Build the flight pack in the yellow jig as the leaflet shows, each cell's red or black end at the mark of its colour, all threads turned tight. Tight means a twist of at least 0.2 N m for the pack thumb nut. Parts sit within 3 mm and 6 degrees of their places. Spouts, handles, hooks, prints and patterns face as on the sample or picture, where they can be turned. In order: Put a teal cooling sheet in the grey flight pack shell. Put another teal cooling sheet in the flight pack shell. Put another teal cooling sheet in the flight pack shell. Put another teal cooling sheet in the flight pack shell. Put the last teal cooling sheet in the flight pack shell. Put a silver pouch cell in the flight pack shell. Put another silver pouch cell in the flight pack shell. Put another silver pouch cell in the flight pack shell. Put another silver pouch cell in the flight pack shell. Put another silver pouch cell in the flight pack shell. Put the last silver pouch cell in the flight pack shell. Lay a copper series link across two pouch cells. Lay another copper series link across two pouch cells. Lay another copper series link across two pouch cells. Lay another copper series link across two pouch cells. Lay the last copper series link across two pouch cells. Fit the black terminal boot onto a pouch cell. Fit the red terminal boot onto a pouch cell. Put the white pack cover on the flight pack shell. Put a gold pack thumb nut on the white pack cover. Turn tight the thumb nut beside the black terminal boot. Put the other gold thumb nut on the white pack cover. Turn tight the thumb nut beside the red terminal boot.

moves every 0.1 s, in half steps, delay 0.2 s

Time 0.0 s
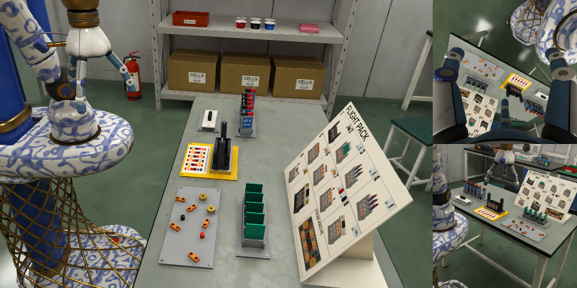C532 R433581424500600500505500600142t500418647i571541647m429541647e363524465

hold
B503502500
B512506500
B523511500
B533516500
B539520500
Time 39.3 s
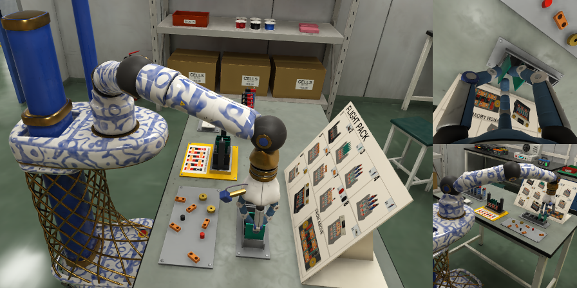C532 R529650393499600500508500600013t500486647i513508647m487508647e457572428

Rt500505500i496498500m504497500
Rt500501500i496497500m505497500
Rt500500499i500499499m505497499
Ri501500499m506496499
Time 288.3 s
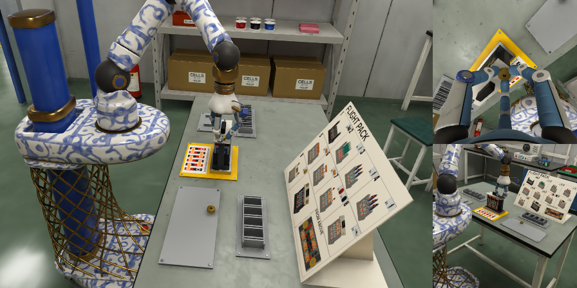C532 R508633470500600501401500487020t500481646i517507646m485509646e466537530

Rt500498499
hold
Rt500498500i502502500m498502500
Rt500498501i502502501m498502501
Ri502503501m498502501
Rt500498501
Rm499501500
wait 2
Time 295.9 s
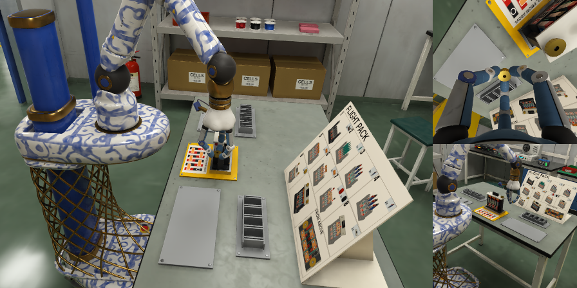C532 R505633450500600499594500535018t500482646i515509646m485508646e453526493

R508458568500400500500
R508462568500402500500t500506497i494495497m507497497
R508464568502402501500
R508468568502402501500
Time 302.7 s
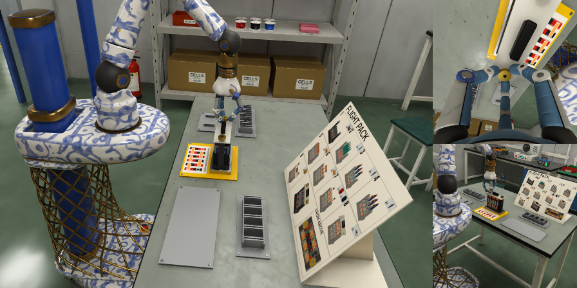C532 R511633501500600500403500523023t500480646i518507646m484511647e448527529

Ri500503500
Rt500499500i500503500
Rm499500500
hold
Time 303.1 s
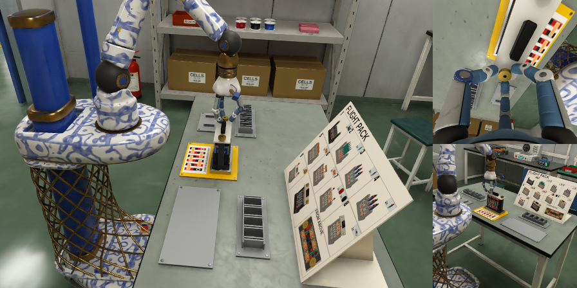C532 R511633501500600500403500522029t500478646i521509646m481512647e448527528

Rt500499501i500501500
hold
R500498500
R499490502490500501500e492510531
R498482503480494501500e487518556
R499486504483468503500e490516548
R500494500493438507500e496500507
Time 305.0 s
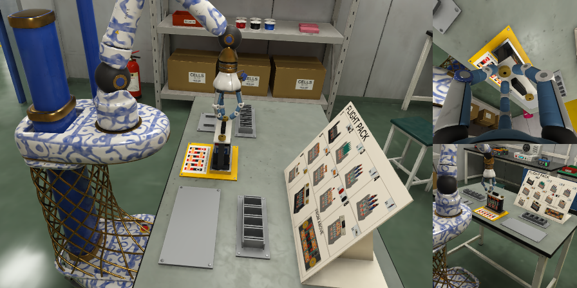C532 R511630501499599489533490406031t500476647i521512646m480512647e445523518

R500500500502382511500
R500498500502382511500
R500498500501382513500
R500500500501382513500
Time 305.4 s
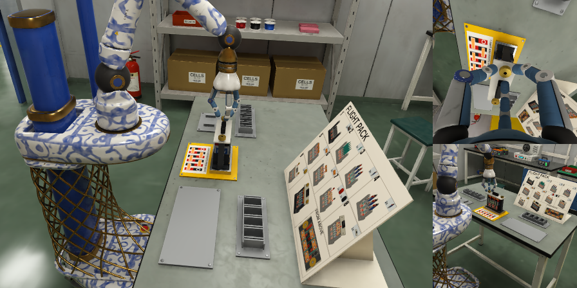C532 R511630500499599490597498474031t500476647i521512646m480512647e445523514

R500500500501382513500
R500500500501380513500
R500500500500380512500
R500500500500380512500e499500497
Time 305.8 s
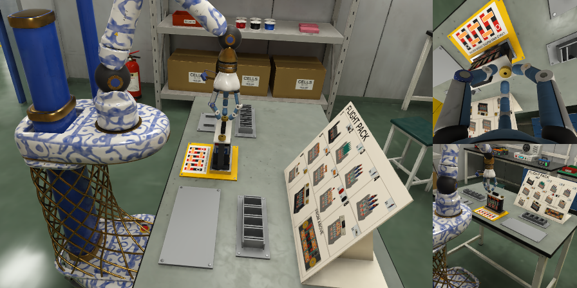C532 R511630501499599490582507557031t500476647i521512646m480512647e445522511

R500500500501382513500
R500500500501382513500
R501500498501380513500
R498498499501382513500
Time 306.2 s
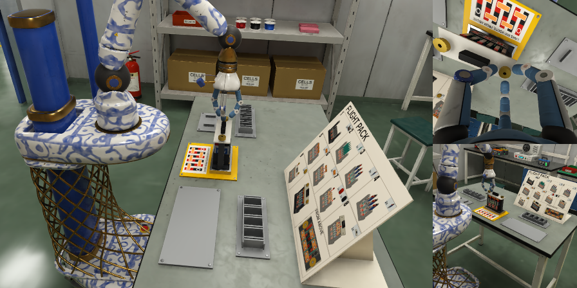C532 R511630500499599489510511599031t500476647i521512646m480512647e445522510

R499500502501380513500
R500500500502384511500
R500500500501398510500
R500500500500418507500
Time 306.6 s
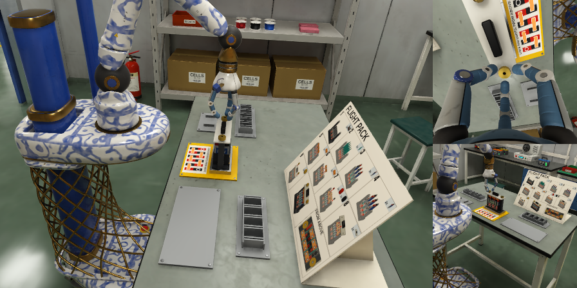C532 R511630501499599489430507571031t500476647i521512646m480512647e445522508

R499508502499452504500
R498514499t500504500i498499500m503498500
R500512500500498500500t500506500i496498500m505497500
Rt500506500
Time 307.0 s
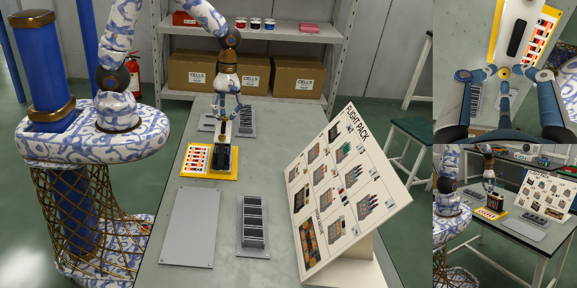C532 R511631500499599489405503530031t500476647i520512646m480512647e445522507

Rt500506500i496498500m505497500
Rt500501499i496498500m504497500
Ri496498500m501499500
Rt500505498i498499499m503498498
Rt500509497i495497497m507496496
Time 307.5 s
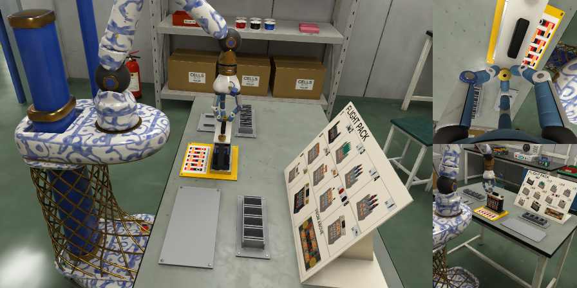C532 R511632500499599489405503530020t500481647i516509647m485509648e446522507

Rt500510497i493496496m509495495
hold
R498498499500504500500
R498498499501528498500
R500498500502558494500m508494496
R500500500499586490500
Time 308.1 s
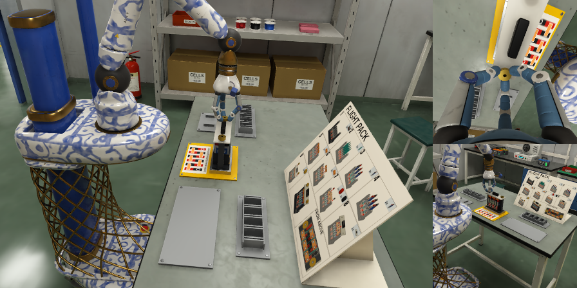C532 R511632500499599489405503531018t500483647i515509646m486509647e446522507

R498500499498604489500
R500498500499612490500t500509496i491495496m509493495e501500517
R500498500499614490500t500510495i490494495m511492494
R500500500498612489500t500511495
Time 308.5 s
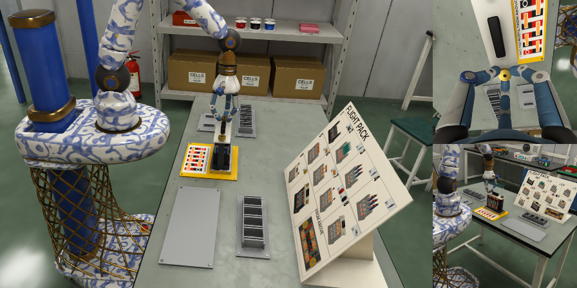C532 R511632500500599489437508577018t500483647i515509646m486509647e446522508

R500500500498612489500
R500498500499612487500
R500498500499612487500m511491494
R500498500499614487500
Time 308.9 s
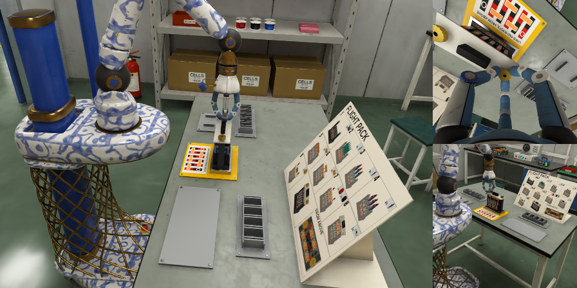C532 R511632500499599489514511598018t500483647i515509646m486509647e446523511

R500500500500612488500
R500500500500612488500
R500498500498612489500
R500498500498612489500
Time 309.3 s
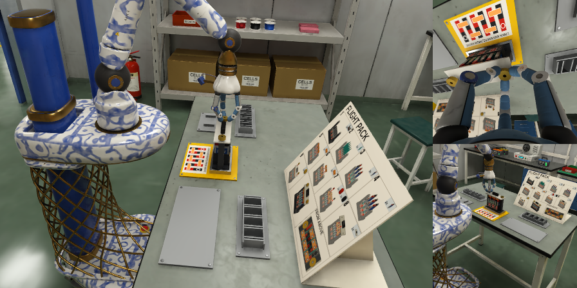C532 R511632500499599490582507557018t500483647i515509646m485508647e446523513

R500500500499612487500
R500500500499612487500e499504521
R500498500500612488500
R500498500500614488500
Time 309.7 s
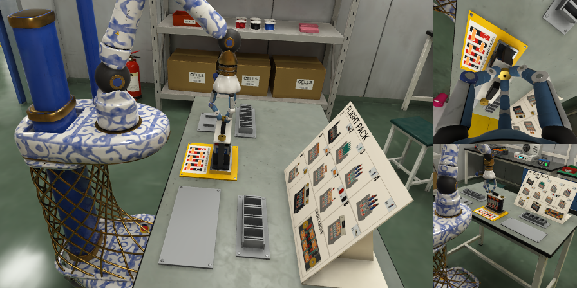C532 R511632500499599489598499480018t500483647i514509646m485509647e446523515

R500500500498612489500
R500500500498612489500
R500500500498612489500t500509496m513491492
R500500500499614487500e501506532
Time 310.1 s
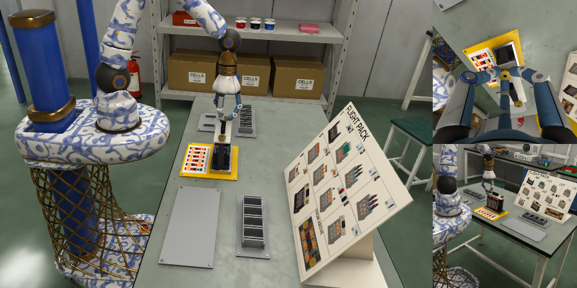C532 R511632501499599490552492415018t500484647i515509646m485509647e446524519

R500500500499612487500
R500500500498612489500
R501500498499614490500
R501500498498612489500
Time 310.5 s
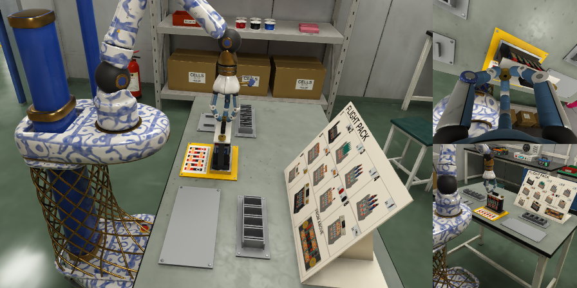C532 R511633501499600490473490404018t500484647i515509646m486509647e446525525

R498500499498612489500
R498500499498612489500
R501500498498610489500
R501500498499596490500m511491493e510532554
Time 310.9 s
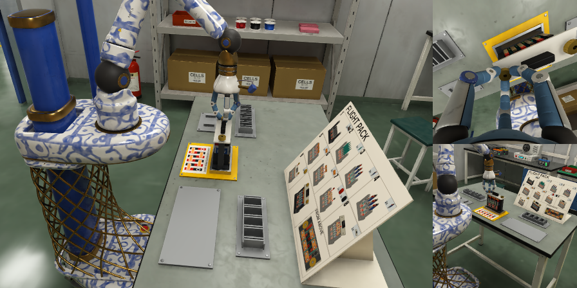C532 R511633501499599490411494455018t500483647i515509646m486509647e447528533

R499500497498576492500t500507497i492496496m508493495e512540563
R499500497498544496500t500502499i497498499m503498499e509534552
Rt500499500i501500500m500501500e507522529
R499500497500502500500t500499500i502500500m499501500
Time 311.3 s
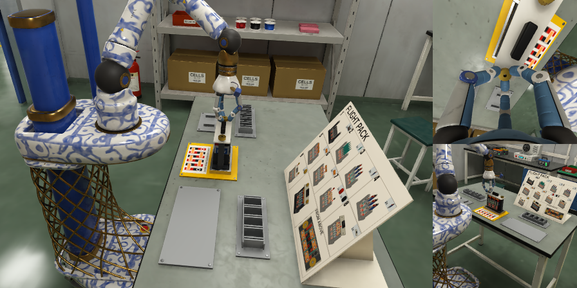C532 R511633501499600490403501522018t500483647i515509646m486508647e449535544

R500500500t500498500i502501500m499501500
R500500500t500498500i502501500m499501500
Rt500495500i504503500m496502500
Ri503502500m496502500
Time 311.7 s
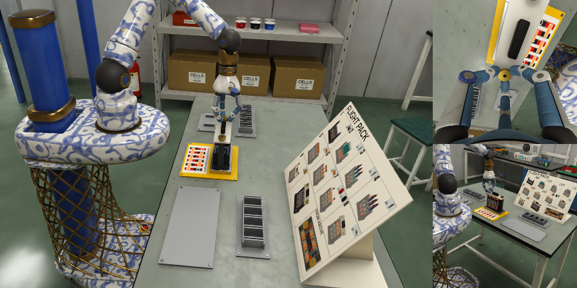C532 R511633501499599490405502530022t500481647i517509646m484510647e450537548

hold
hold
hold
hold
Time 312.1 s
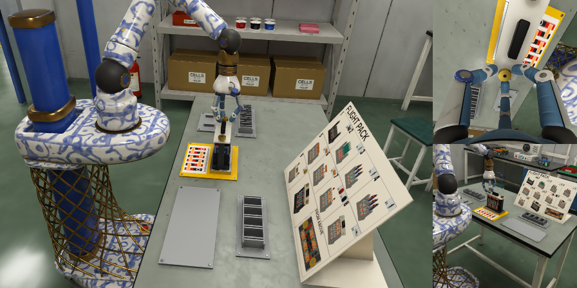C532 R511633501499599490404502529030t500476647i520511647m480512647e450537548

R500490500e498504506
R497482501502496501500e497506512
R499486502501470503500e497500505
R500496500500440507500e494486484
R501500498501412510500
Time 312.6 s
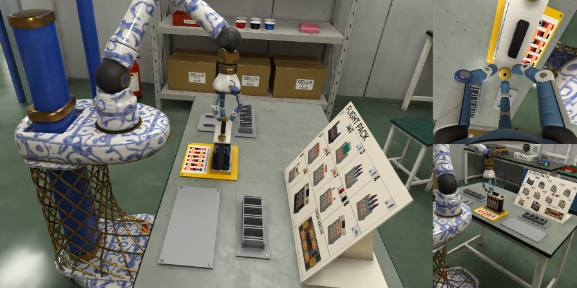C532 R511631501499600490404502528031t500476647i520511647m480512647e449538549

R498500499502396511500e486458438
R500498500501388510500
R500498500501386510500
R500500500501386513500
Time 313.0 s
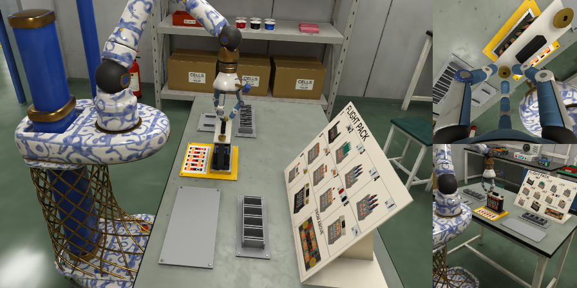C532 R511630501498599490404496471031t500476647i520511647m480512647e448533542

R500500500501386513500
R500498500502386511500
R500498500502386511500
R500500500502386511500
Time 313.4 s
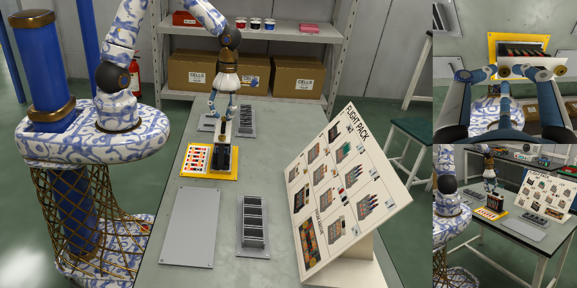C532 R511630501498599490448490415031t500476647i520511647m480512647e446527530

R500500500502386511500
R498500499500386512500
R498500499500386512500
R500500500501386513500
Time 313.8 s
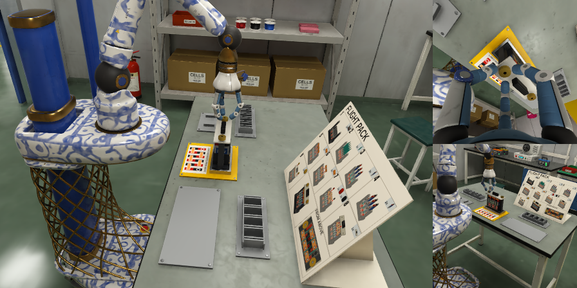C532 R511630501499599490539491408031t500476647i520511647m480512647e445524522

R500498500502386511500
R500500500502386511500e500498488
R500500500501386513500
R502500501501386513500
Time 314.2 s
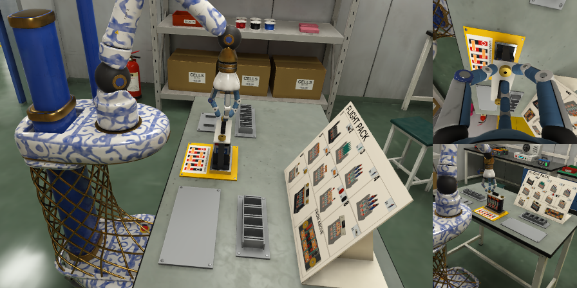C532 R511630500499599490594497467031t500476647i520511647m480512647e444523517

R500500500501386513500
R498500499501386510500
R500500500501384510500
R500500500501384513500
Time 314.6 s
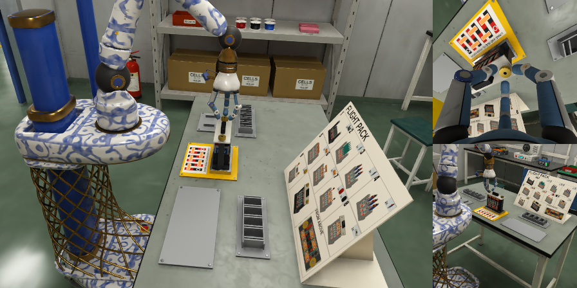C532 R511630500499599490588506547031t500476647i520511647m480512647e445523514

R500498500501386513500
R500500500501386513500
R500500500501386510500
R500500500501384510500
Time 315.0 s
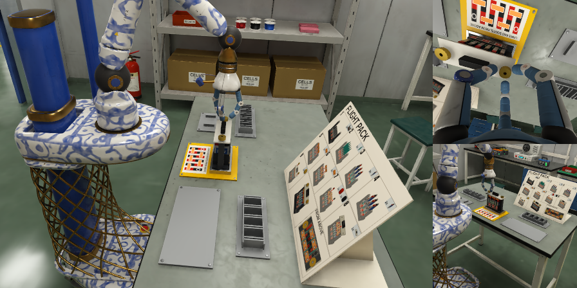C532 R511630500499599490524510597031t500476647i520511647m480512647e445522511

R500498500502386511500e499500497
R500500500501386513500
R500500500500388512500
R500500500501400510500
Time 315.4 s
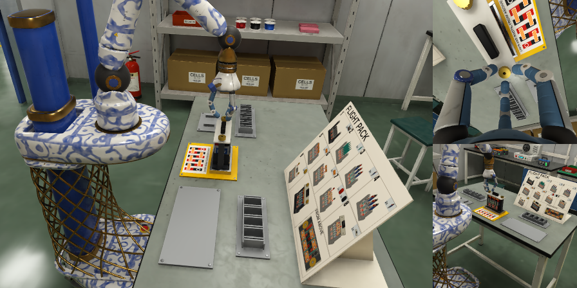C532 R511630500499599490444508582031t500476647i520511647m480512647e445522510

R500500500500422507500
R500508500501454503500
R498516499t500504499i498499500m503498499
R498512499t500506499i496498500m505496499
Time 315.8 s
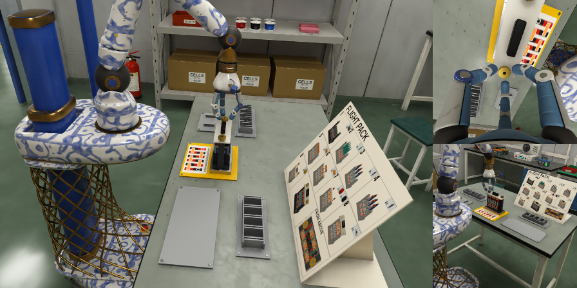C532 R511630500499599489403502526031t500476647i520511647m480512647e445522508

Rt500506500
Rt500505500i496498500m504497500
R500500500t500499500i496497500m504498500
Rt500502499i499499500m501500500
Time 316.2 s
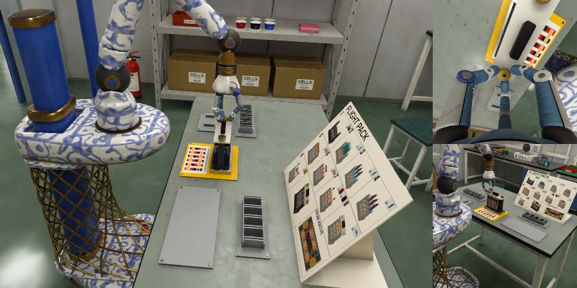C532 R511632500500599489402502518023t500481647i517510647m483509646e446522508

Rt500505498i496498498m504498498
Rt500510496i492496495m508496495
R500500500500504500500t500511496i490494494m510494494
R500500500499530497500t500507498i494496497m506496497
R500500500499562494500t500506497
R500500500500590493500
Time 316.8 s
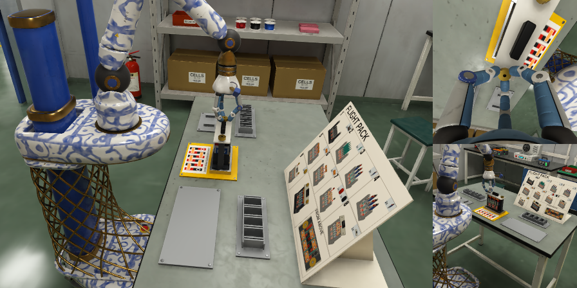C532 R511633500500599489402502520018t500482647i515509646m486508646e446522508

R500500500499608490500t500507497i493497497m506495497
R500500500499616487500t500508497i492496496m507494496
R498500499499618487500t500509496i490496495m508493495
R498500499500618488500m509493495e501502517
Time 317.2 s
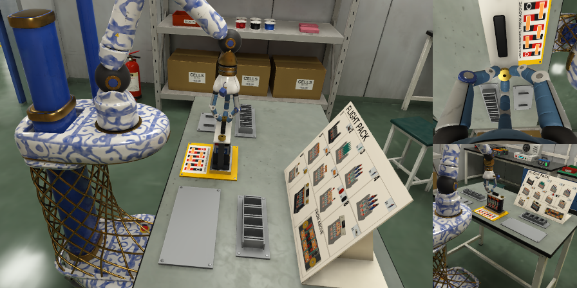C532 R511633500499599490423506563018t500482646i515508646m486509646e446523510

R500500500499618490500
R500498500498618489500i492495496
R500498500498616489500
R500500500499616487500
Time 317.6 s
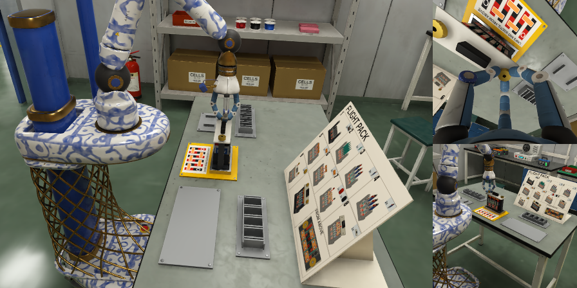C532 R511633501499599490508510599018t500483646i514509645m485508646e446523513

R500500500499618487500
R498498499499618487500
R498498499499618487500
R498500499499618487500e500504522
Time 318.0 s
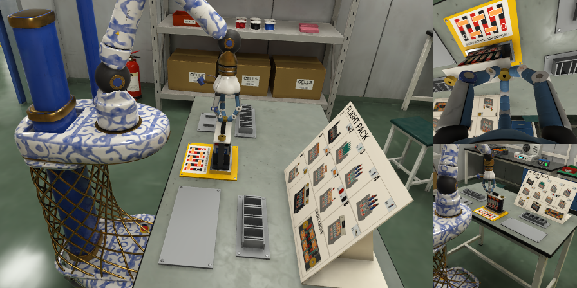C532 R511633501499599490580507559018t500483646i514508645m485508646e446523515

R500500500500618488500
R500498500500616488500
R500498500498618489500m510492494
R500500500498618489500
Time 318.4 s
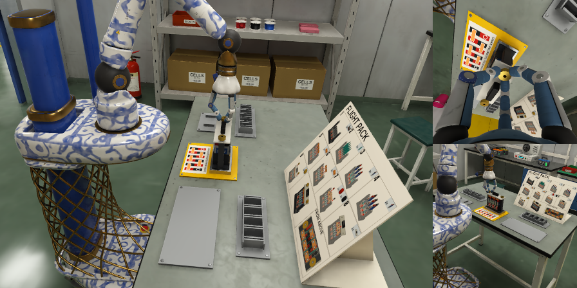C532 R511633501499600490598499478018t500483646i514509645m485509646e446524519

R500500500499616487500e500510536
R498498499499616487500
R500498500498618489500
R500500500498618489500
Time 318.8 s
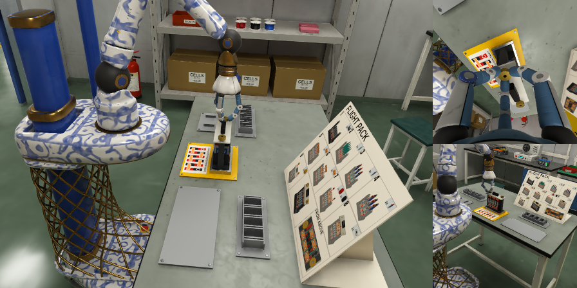C532 R511633501499600490547492412018t500483646i515509646m485509646e447525525

R500500500499618487500
R498498499499618487500
R500498500498618489500
R500500500498618489500e511536564
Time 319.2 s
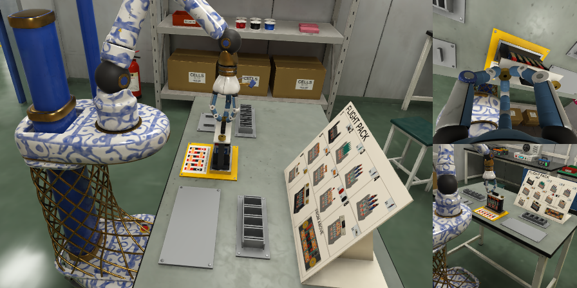C532 R511633501499600490464491407018t500483646i515509646m485509646e447529533

R500500500498616489500
R500500500499616487500
R500500500498614489500
R498498499499600490500
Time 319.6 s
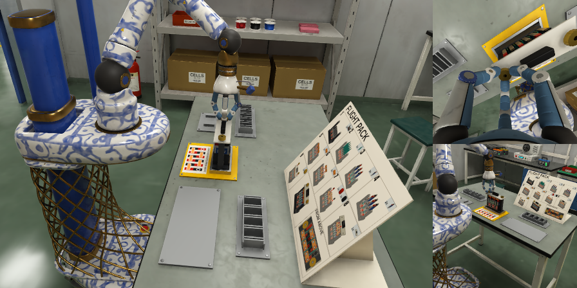C532 R511633501499600490406496466018t500483646i515509646m486509646e449535545

R500500500500580493500t500506498i492497497m507494496
R498500499501548496500t500502499i497499499m502498499
Rt500500499i500501500m499500500
Rt500499500i501501500m499501500
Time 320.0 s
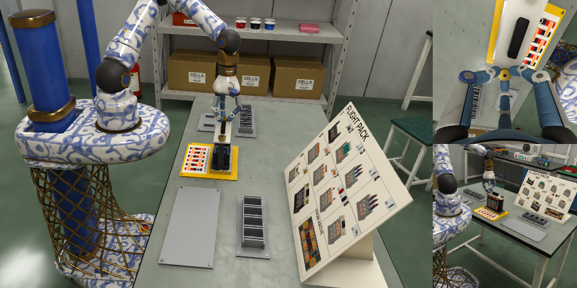C532 R511633501499600491407503537018t500483646i515508646m486508646e452544555

Rt500499500i502501500m498501500
Rt500498500i503501500m498501500
Rt500497500i503502500m497502500
Rt500497499m498501500
Rt500498500m498501500
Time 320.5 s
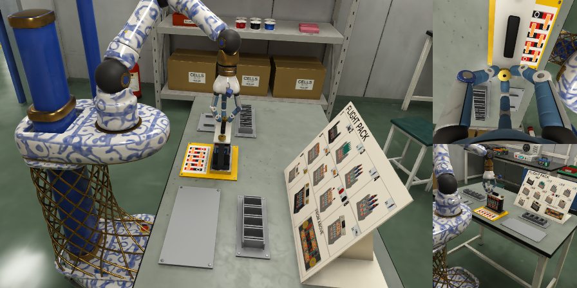C532 R511633501499600491410503544023t500480647i517510646m484510646e452545556

Ri501501500m498501500
Rt500499500
Rt500499500
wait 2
R501488498e499506509
R501480498499496502500e498512513
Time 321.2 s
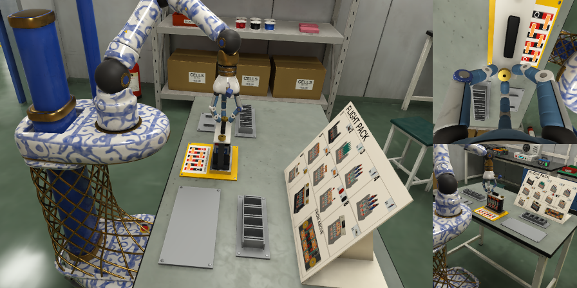C532 R510633501499600491410503544030t500477646i520511646m480512646e452545556

R502484501498470503500e496504507
R500494500501438506500e492484487
R498498499502410508500
R499500497500394512500e481444442
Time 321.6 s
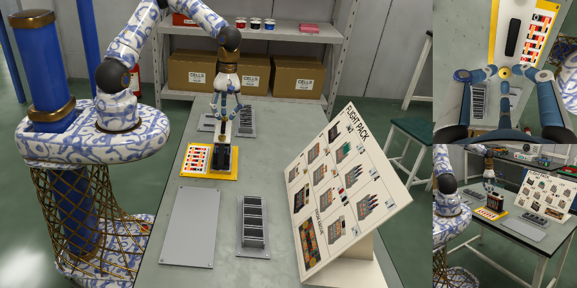C532 R511630501499599490407503536030t500477646i520511646m480512646e452546557

R500500500500386512500
R500498500501384513500
R500498500501384513500
R500498500501382513500
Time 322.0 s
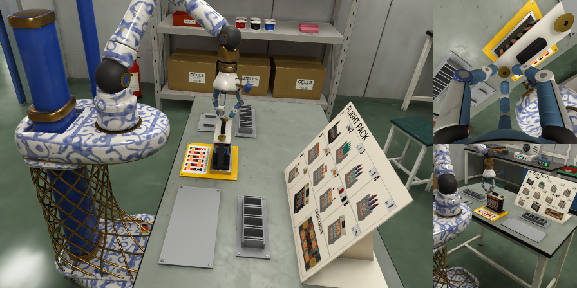C532 R511630501499599490406495465030t500477646i520512646m480512646e449536547

R500500500502382511500
R500500500502384511500
R500500500501384513500
R500500500501384513500
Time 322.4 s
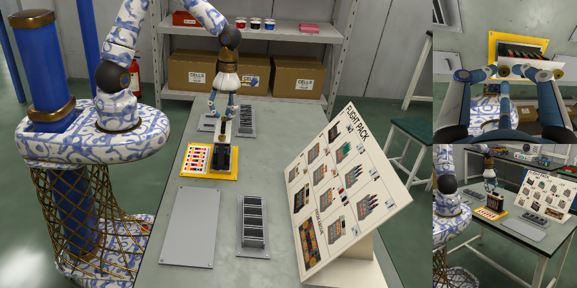C532 R511630501499599490466490407030t500477646i520512646m480512646e446528534

R500500500501384513500
R500498500502384511500e497490472
R500498500502384511500
R500500500501382513500
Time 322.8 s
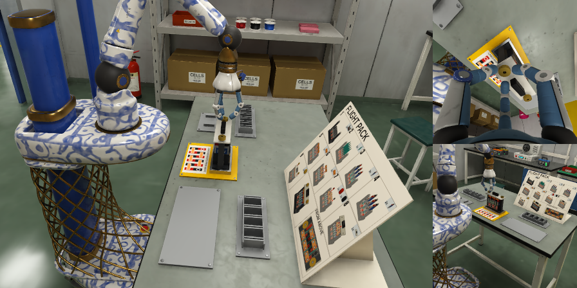C532 R511630500499599489548491413030t500477646i520512646m480512646e445525525

R500500500501384513500
R500500500501384513500
R498500499501384513500
R498500499501384513500
